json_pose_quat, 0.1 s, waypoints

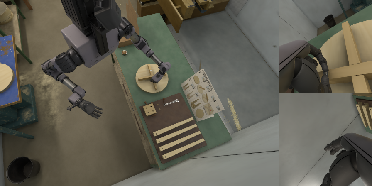R 310 -285 1374, 53 17 83, 81 18 -56, 96, tips 15 -12 123, 26 105 124, 5 106 125, -16 106 122, -40 102 103. L 296 389 926, 1 1 -100, 9 100 1, 1, tips 15 -35 107, 22 -57 109, 5 -45 63, -12 -43 56, -28 -40 51. Base. Camera 717 -311 2409, -26 31 -92, 67 74 5
{"right": {"position": [0.310, -0.285, 1.374], "rotation": [0.751, -0.243, 0.165, -0.592], "gripper": 0.096, "thumb": [0.015, -0.012, 0.123], "index": [0.026, 0.105, 0.124], "middle": [0.005, 0.106, 0.125], "ring": [-0.016, 0.106, 0.122], "little": [-0.040, 0.102, 0.103]}, "left": {"position": [0.296, 0.389, 0.926], "rotation": [0.007, 0.045, 0.999, 0.003], "gripper": 0.001, "thumb": [0.015, -0.035, 0.107], "index": [0.022, -0.057, 0.109], "middle": [0.005, -0.045, 0.063], "ring": [-0.012, -0.043, 0.056], "little": [-0.028, -0.040, 0.051]}, "base": [0.000, 0.000, 0.000]}

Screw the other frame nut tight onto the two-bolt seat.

{"right": {"rotation": [0.751, -0.244, 0.164, -0.592]}, "left": {"position": [0.295, 0.389, 0.926], "rotation": [0.000, 0.086, 0.996, -0.001], "gripper": 0.000, "thumb": [0.017, -0.041, 0.104], "index": [0.021, -0.048, 0.105], "ring": [-0.012, -0.042, 0.056], "little": [-0.027, -0.040, 0.051]}}
